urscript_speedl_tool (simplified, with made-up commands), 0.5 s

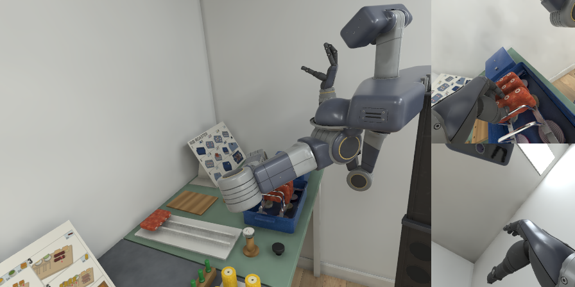R 400 64 1093, -54 -74 40, 66 -67 -34, 96, tips 15 -12 123, 21 106 124, 4 106 125, -13 107 122, -28 104 102. L 178 559 968, 6 99 15, -46 16 -87, 7, tips 14 -36 124, 15 -71 125, 7 -45 63, -10 -43 56, -22 -42 51. Base. Camera 694, -4 33 94, 99 13 0

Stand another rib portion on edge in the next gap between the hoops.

right: speedl(in_tool([0.000, 0.000, 0.000, 0.00, 0.00, 0.00]), a=5)
right: rq_move(0)
right: set_thumb([0.000, 0.000, 0.000])
right: set_index([0.000, 0.000, 0.000])
right: set_middle([0.000, 0.000, 0.000])
right: set_ring([0.000, 0.000, 0.000])
right: set_little([0.000, 0.000, 0.000])
left: speedl(in_tool([0.000, 0.000, 0.000, 0.00, 0.00, 0.00]), a=5)
left: rq_move(224)
left: set_thumb([0.001, 0.018, 0.005])
left: set_index([-0.001, -0.015, 0.001])
left: set_middle([0.000, 0.000, 0.000])
left: set_ring([0.000, 0.000, 0.000])
left: set_little([0.000, 0.000, 0.000])
set_base([0.000, 0.000, 0.000])
